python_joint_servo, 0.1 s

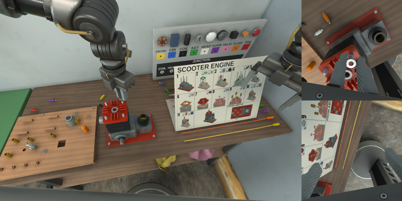R joints 140 46 -131 125 -70 25 -150, 428 -341 266, 0 0 -100, -76 -65 0, 110. L joints 115 18 -110 116 -69 17 -26, 459 129 198, 0 0 -100, -53 -85 0, 18. Torso joints 742. Base. Camera 125 4 607, 61 3 -79, 5 -100 0
right.servo_j([2.440, 0.798, -2.294, 2.174, -1.215, 0.444, -2.613])
right.gripper.move(0.110)
left.servo_j([2.010, 0.321, -1.919, 2.020, -1.211, 0.290, -0.457])
left.gripper.move(0.018)
torso.move(0.742)
base.move(0.000, 0.000, 0.000)

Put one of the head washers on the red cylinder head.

right.servo_j([2.440, 0.797, -2.293, 2.175, -1.215, 0.444, -2.612])
left.servo_j([2.009, 0.324, -1.921, 2.021, -1.210, 0.287, -0.458])
left.gripper.move(0.014)
